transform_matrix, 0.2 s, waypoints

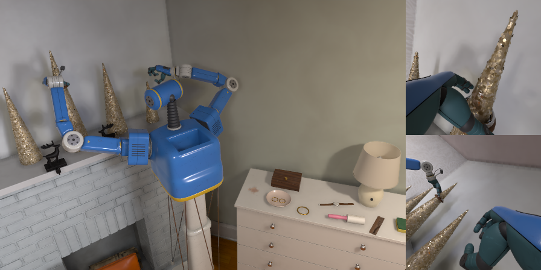R 393 -39 873, 54 54 -65, 45 46 76, 17, tips 17 24 106, 17 69 108, 7 44 74. L 545 473 926, 70 -53 -49, -64 -76 -10, 96, tips 15 10 123, 21 -104 125, 4 -104 125. Base. Camera -1412 621 1550, 76 -42 -50, -51 -86 -6
right matrix: -0.710 0.453 0.539 0.393 0.704 0.461 0.540 -0.039 -0.004 0.763 -0.647 0.873; gripper: 0.017; thumb: 0.017 0.024 0.106; index: 0.017 0.069 0.108; middle: 0.007 0.044 0.074
left matrix: 0.318 -0.642 0.697 0.545 -0.380 -0.761 -0.527 0.473 0.869 -0.097 -0.486 0.926; gripper: 0.096; thumb: 0.015 0.010 0.123; index: 0.021 -0.104 0.125; middle: 0.004 -0.104 0.125
base: 0.000 0.000 0.000

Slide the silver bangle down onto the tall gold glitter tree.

right matrix: -0.710 0.453 0.539 0.393 0.704 0.461 0.541 -0.039 -0.003 0.763 -0.646 0.874; thumb: 0.017 0.024 0.107
left matrix: 0.319 -0.641 0.698 0.525 -0.380 -0.761 -0.526 0.489 0.868 -0.097 -0.486 0.935; thumb: 0.015 0.011 0.124; index: 0.021 -0.105 0.124
